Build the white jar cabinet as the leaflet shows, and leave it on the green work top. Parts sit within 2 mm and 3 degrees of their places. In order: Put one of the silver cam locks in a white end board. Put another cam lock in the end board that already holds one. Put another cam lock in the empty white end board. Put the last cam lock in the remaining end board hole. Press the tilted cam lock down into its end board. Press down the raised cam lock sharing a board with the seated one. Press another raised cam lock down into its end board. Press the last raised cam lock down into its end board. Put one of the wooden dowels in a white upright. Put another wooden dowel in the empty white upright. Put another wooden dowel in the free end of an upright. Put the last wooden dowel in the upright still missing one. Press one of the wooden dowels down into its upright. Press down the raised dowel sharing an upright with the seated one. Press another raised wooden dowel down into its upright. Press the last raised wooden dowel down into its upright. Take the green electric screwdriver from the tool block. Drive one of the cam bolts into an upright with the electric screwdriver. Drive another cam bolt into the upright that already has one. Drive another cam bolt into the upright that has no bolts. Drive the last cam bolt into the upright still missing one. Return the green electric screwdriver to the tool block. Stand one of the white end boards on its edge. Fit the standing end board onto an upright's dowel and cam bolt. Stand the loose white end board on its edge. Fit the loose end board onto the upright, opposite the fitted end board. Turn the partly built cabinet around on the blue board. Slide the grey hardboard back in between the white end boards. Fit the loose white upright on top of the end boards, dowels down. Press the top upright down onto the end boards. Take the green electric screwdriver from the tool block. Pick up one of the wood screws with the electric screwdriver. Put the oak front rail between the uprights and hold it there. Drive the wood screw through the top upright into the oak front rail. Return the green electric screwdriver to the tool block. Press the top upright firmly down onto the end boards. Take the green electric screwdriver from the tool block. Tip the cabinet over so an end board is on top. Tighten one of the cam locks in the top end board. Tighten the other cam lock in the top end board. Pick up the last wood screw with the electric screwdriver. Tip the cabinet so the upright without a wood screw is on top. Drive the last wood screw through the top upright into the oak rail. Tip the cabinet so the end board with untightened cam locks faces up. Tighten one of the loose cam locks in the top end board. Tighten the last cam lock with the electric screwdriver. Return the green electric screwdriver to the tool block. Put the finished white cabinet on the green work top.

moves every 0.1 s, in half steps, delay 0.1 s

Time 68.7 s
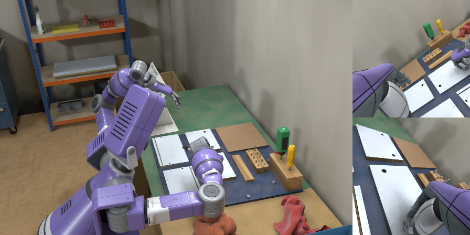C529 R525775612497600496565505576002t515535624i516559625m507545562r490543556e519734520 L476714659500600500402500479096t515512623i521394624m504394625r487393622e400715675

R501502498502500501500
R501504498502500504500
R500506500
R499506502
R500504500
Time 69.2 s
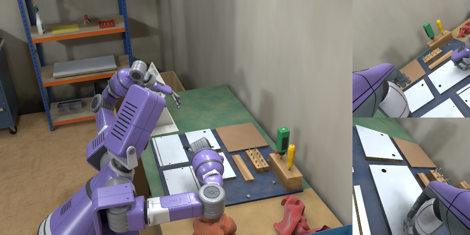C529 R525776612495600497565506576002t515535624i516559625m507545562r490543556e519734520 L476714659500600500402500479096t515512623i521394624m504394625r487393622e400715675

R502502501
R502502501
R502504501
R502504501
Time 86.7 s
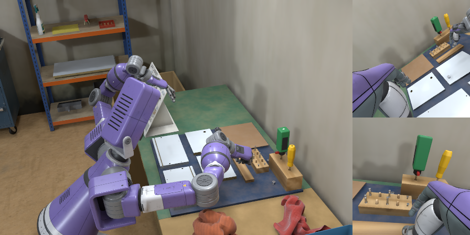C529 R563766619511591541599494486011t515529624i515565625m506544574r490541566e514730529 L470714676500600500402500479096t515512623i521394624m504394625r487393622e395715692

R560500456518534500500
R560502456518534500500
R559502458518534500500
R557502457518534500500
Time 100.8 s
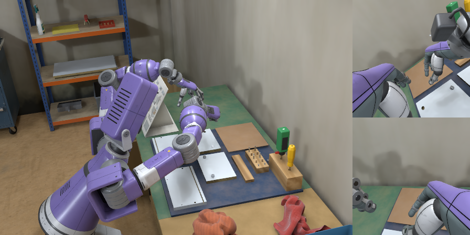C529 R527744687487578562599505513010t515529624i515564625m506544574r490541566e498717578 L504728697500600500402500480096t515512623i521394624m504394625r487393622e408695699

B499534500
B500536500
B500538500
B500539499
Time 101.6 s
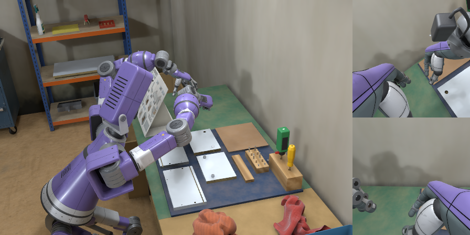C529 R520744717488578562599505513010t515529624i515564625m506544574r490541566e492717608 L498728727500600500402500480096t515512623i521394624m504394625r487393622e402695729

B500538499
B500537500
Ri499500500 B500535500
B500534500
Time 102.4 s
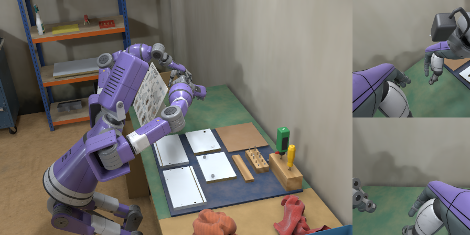C529 R514744746488578562599505513010t515529624i515564625m506544574r490541566e485717637 L492728756500600500402500480096t515512623i521394624m504394625r487393622e395695759

L500500500 B500519500
B500516500
B499513500
B499509500
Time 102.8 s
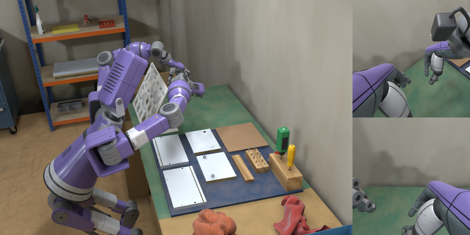C529 R513744753488578562599505513010t515529624i515564625m506544574r490541566e483717645 L490728763500600500402500480096t515512623i521394624m504394625r487393622e394695767

hold
hold
hold
hold
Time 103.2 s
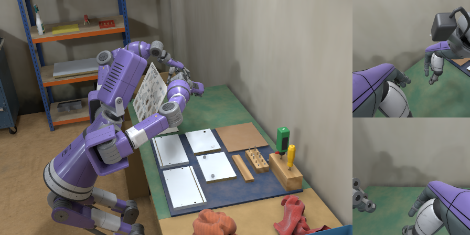C529 R512744754488578562599505513010t515529624i515564625m506544574r490541566e483717647 L490728764500600500402500480096t515512623i521394624m504394625r487393622e393695769

hold
R500502500 L500502500
R501512498e503512500 L501512498e503514503
R503530500e506528499 L502528501e505536507
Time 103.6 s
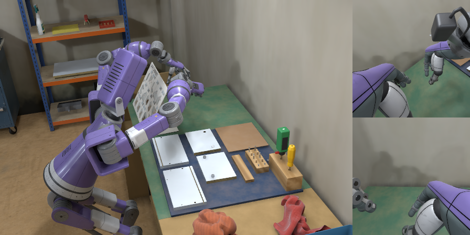C529 R512744754488578562599505513010t515529624i515564625m506544574r490541566e483717647 L490728764500600500402500480096t515512623i521394624m504394625r487393622e393695769

R502546501e510544500 L503546503e507554511
R502552501e511548499 L502552501e505558509
R500556500e514550499 L501556498e505560509
R500546500e511544499 L500546500e504556508
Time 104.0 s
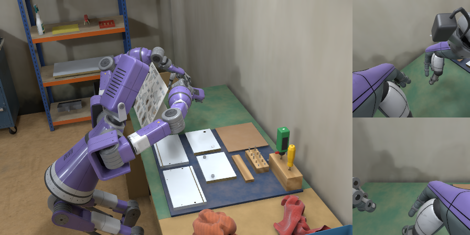C529 R513755754488578562599505513010t515529624i515564625m506544574r490541566e485725647 L490738765500600500402500480096t515512623i521394624m504394625r487393622e394705771

R497534500e510540500 L497534500e503552505
R497514500e507526501 L496516499e503536503
hold
R498496499
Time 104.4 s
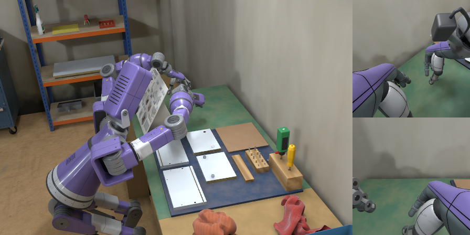C529 R513761754488578562599505513010t515529624i515564625m506544574r490541566e487733647 L490744765500600500402500480096t515512623i521394624m504394625r487393622e395716772

L500500500
hold
hold
hold
R497500500502500504500
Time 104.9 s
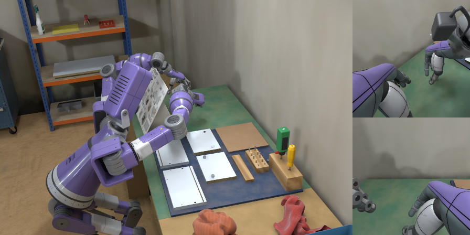C529 R512760754488578562599505513010t515529624i515564625m506544574r490541566e487733646 L490744765500600500402500480096t515512623i521394624m504394625r487393622e395716772

R494500501505500509500
R493500499510500516500e507500488
R491498498515498523500
R487492497520498529500e515504476
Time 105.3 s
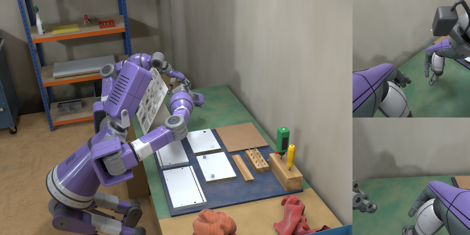C529 R511760755484575564599509513010t515529624i515564625m506544574r490541566e488733645 L490744765500600500402500480096t515512623i521394624m504394625r487393622e395716772

R484486494523500538500e516500469
R484480492528502544500e518500466
R485472490530502551500e518502460
R486464486535504558500e520508457
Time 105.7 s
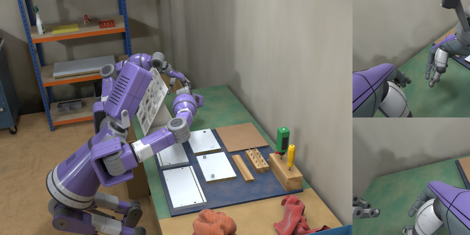C529 R508757754469560574594530516010t515529624i515564625m506544574r490541566e491734639 L490744765500600500402500480096t515512623i521394624m504394625r487393622e395716772

R490452481539506563500e519506448
R498444475541510570500e519506446
R507432467542512574500e519512443
R521424455546514580500e518516434
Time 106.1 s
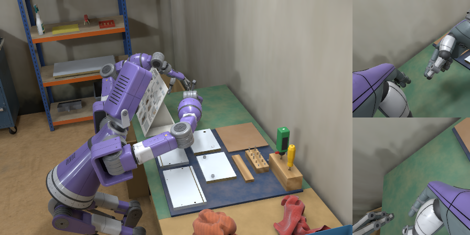C529 R505745751454515588571565526010t515529624i515564625m506544574r490541566e495734629 L490744765500600500402500480096t515512623i521394624m504394625r487393622e395716772

R536418447548518584500e513510431
R552418434548522589500e512512429
R571422421550524593500e510518428
R587432408550526596500e505520421
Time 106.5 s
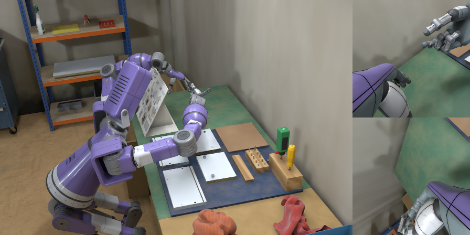C529 R513726740475461588529584546010t515529624i515564625m506544574r490541566e498736615 L490744765500600500402500480096t515512623i521394624m504394625r487393622e395716772

R601444397552530600500e501520420
R609464390550530599500
R617484384549534598500
R619502378546538598500e490506434
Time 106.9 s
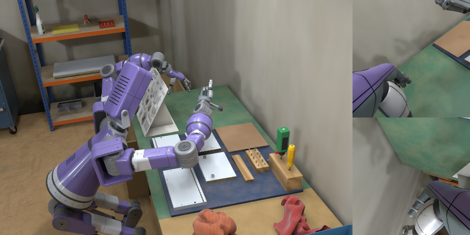C529 R532714721525434571490571570010t515529624i515564625m506544574r490541566e498740599 L490744764500600500402500480096t515512623i521394624m504394625r487393622e395716772

R618522377543540595500
R613542383538542592500
R606552385538546589500e488490464
R590556395533546582500e491488477
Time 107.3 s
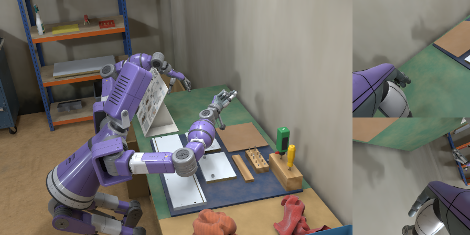C529 R559717694581454535476530593010t515529624i515564625m506544574r490541566e496740587 L490744765500600500402500480096t515512623i521394624m504394625r487393622e395716772

R579562399529548578500
R561562408525546573500
R542558418522544568500
R527554426520540563500e497472503
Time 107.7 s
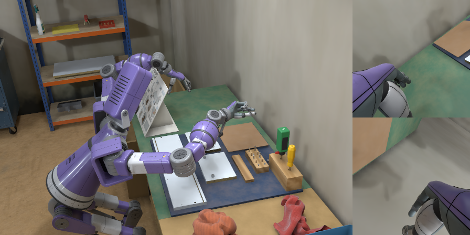C529 R578731671600505498502499600010t515529624i515564625m506544574r490541566e494737583 L490744765500600500402500480096t515512623i521394624m504394625r487393622e395716772

R514546436518538559500e495468506 Le501498498
R500540443517534555500e495472506
R490536453516530552500e495474506
R482530459514528548500e496476507
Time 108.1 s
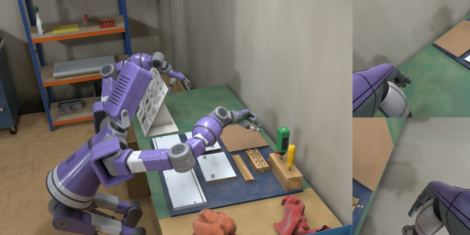C529 R582745653580554474535493593010t515529624i515564625m506544574r490541566e493732584 L490744765500600500402500480096t515512623i521394624m504394625r487393622e395716772

R477522468513524544500e497474510
R475518474511522540500e495482506
R475512480510518535500e498482509
R476508485508514528500e498484506
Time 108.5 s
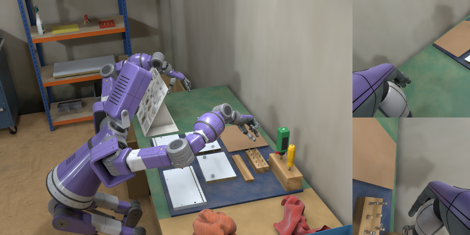C529 R577751645553579468553499585010t515529624i515564625m506544574r490541566e492727585 L490744765500600500402500480096t515512623i521394624m504394625r487393622e395716772

R479504488508510522500e497486503
R484502492506508518500
R489502494504506514500
R493500499
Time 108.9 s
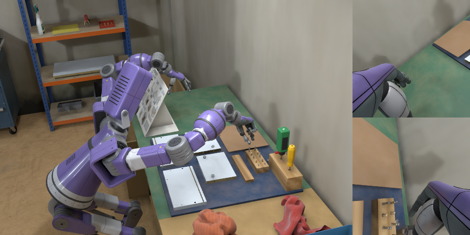C529 R572753643537587469559503581010t515529624i515564625m506544574r490541566e491724586 L490744765500600500402500480096t515512623i521394624m504394625r487393622e395716772

hold
hold
hold
R520510498i500501500
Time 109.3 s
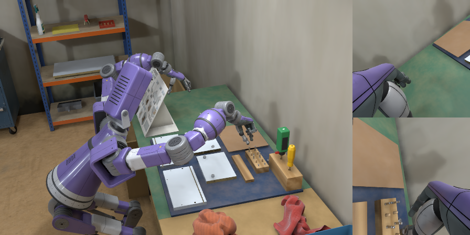C529 R571753642533589469561505579010t515529624i515564625m506544574r490541566e491724586 L490744765500600500402500480096t515512623i521394624m504394625r487393622e395716772

R544522497
R565536497
R575546497
R569552498500500500500
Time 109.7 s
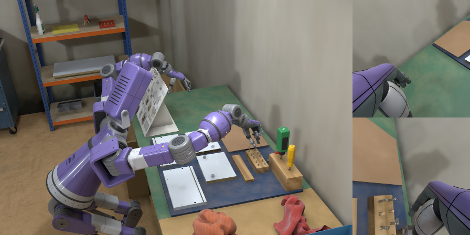C529 R580758642532590469561505579010t515529624i515565625m506544574r490541566e494727591 L490744765500600500402500480096t515512623i521394624m504394625r487393622e395716772

R557554498
R541554498
R528554497
R518548500
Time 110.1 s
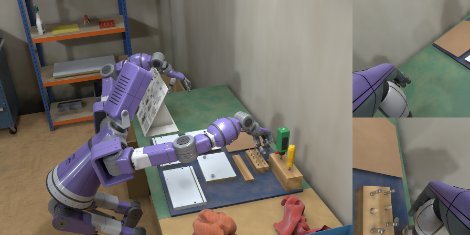C529 R591769641532590470561506579010t515529624i515565625m506544574r490541566e498735603 L490744765500600500402500480096t515512623i521394624m504394625r487393622e395716772

R512542502
R507524501
hold
hold
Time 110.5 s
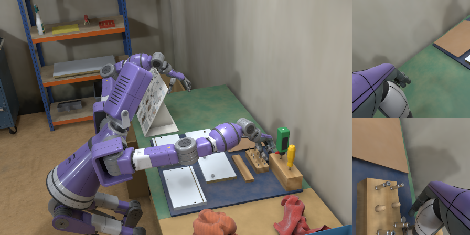C529 R593776641532590469561505579010t515529624i515565625m506544574r490541566e498739606 L490744765500600500402500480096t515512623i521394624m504394625r487393622e395716772

hold
R499510502e499496494
R499518502
R500520500
R500518500
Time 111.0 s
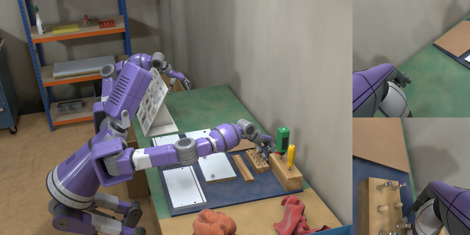C529 R593778642532589469561505579009t514530624i515565625m506544574r490541566e498739605 L490744765500600500402500480096t515512623i521394624m504394625r487393622e395716772

Rt503498500
R500510500
Rt504501501i500498500
Rt503503501i500496500
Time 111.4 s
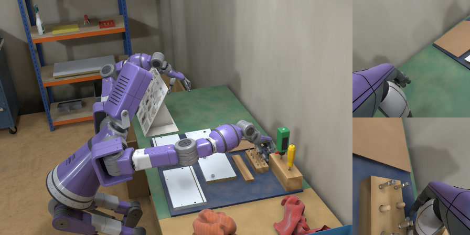C529 R593779642532589469560505579009t512530623i515565625m506544574r490541566e499740605 L490744765500600500402500480096t515512623i521394624m504394625r487393622e395716772

Ri500496500
Rt503504500i500495500
Rt502504500i500495500
Rt501502500i500497500
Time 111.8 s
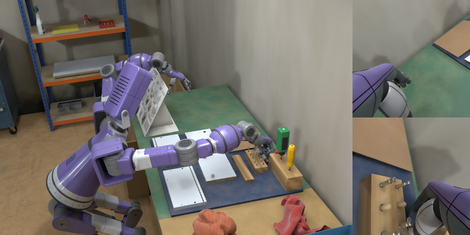C529 R593780642532590469560506579004t513534624i516561625m506544574r490541566e499740605 L490744765500600500402500480096t515512623i521394624m504394625r487393622e395716772

Rt502503499i501496499m500500499
Rt502506498i501495498m501500497r500500497
Rt501504499i500497499
Rt501506499i501495499m500500497r500500497
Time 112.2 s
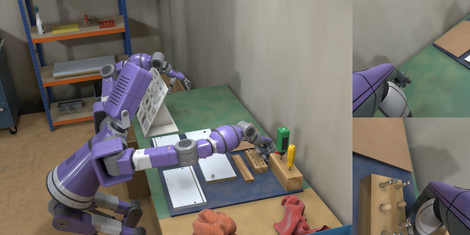C529 R593780642532590469561505579002t514534624i516560626m506544574r490541566e499740605 L490744765500600500402500480096t515512623i521394624m504394625r487393622e395716772

Rt501505499m500500497r500500497
Rm500500497
hold
hold
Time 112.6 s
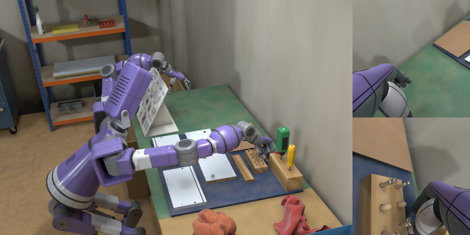C529 R593780642532590469561505579002t514535624i516560626m506544570r490541561e499740605 L490744765500600500402500480096t515512623i521394624m504394625r487393622e395716772

hold
R500486500
R500468500
R497450503500498500500
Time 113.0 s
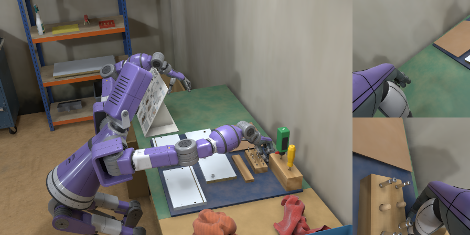C529 R593780642532590469561505579002t514535624i516560626m507544569r490541561e499740605 L490744765500600500402500480096t515512623i521394624m504394625r487393622e395716772

R491440508500496500500
R478434521500486500500
R463440535500476500500
R451462543500470500500
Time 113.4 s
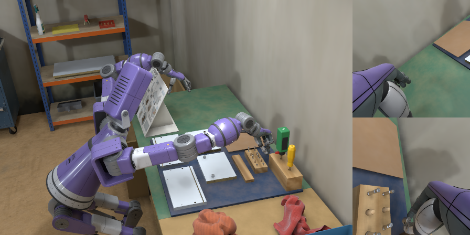C529 R591768644534590471557505582002t514535624i516560626m507544569r490541561e498735606 L490744765500600500402500480096t515512623i521394624m504394625r487393622e395716772

R445486548500466500500
R442500551500462500500e498496462
R441502552502462501500t500506499i500494498m500500499r500501500
R441500552502462501500t500507498i500493497r500501499
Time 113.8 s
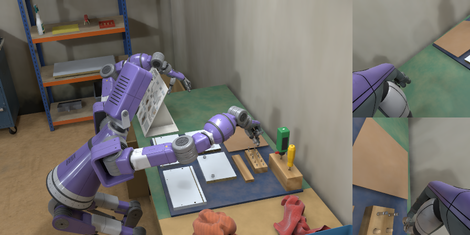C529 R581763654540589479536505593002t514535624i516560626m507544569r490541561e497733598 L490744765500600500402500480096t515512623i521394624m504394625r487393622e395716772

R442502551500462503500i501492497m500500498r500501498
R444500552499464502500t501509497i501492497m500500497
R444500552500464500500t501508498i501493498r500501498
R442500551502462501500t501505499i501496499m500500499r500500499
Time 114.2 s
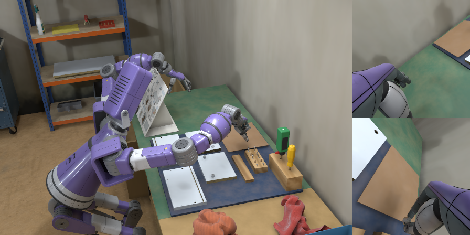C529 R569763665544589491510506599002t514535624i516559625m507544567r490542559e497734596 L490744765500600500402500480096t515512623i521394624m504394625r487393622e395716772

R444500549502464501500m500500501r500500501
R444500552500462500500e503504513
R444502552500462500500m500500502e505502519
R444500552500462503500e504504524
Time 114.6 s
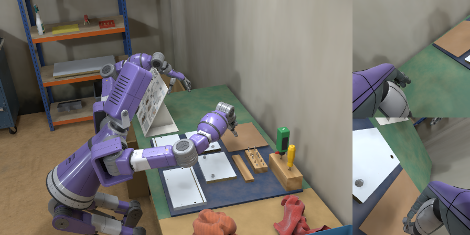C529 R557763676545589503483505598002t514535625i516559625m507544566r490542559e497735597 L490744764500600500402500480096t515512623i521394624m504394625r487393622e395716772

R445500551502464501500e504506524
R445502551500464500500
R445500551500464500500
R447502552499464502500
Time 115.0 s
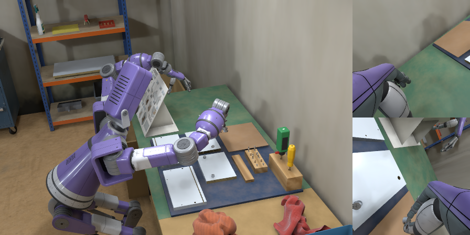C529 R545763688542589515457505590002t514535625i516560625m507544568r490542559e498736602 L490744764500600500402500480096t515512623i521394624m504394625r487393622e395715772

R447500552500464500500
R444500552500464500500
R444500552500462500500
R447506552502462501500e498502550
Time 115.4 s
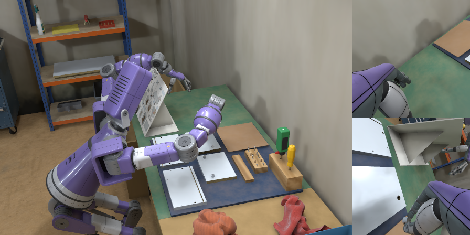C529 R533763699537589525435506575002t514535625i516560625m507544568r490542559e498738610 L490744765500600500402500480096t515512623i521394624m504394625r487393622e395716772

R451518550502466501500
R463540535500478500500
R478556521500488500500
R492554506
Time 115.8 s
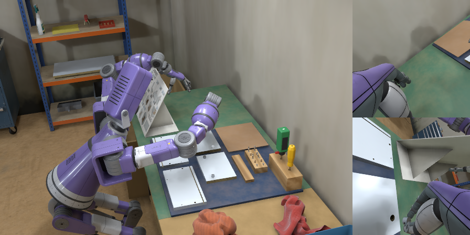C529 R523767709530589533419505558002t514535625i516560625m507544568r490542559e498740619 L490744765500600500402500480096t515512623i521394624m504394625r487393622e395716772

R499538502
R500518500
R500506500
hold
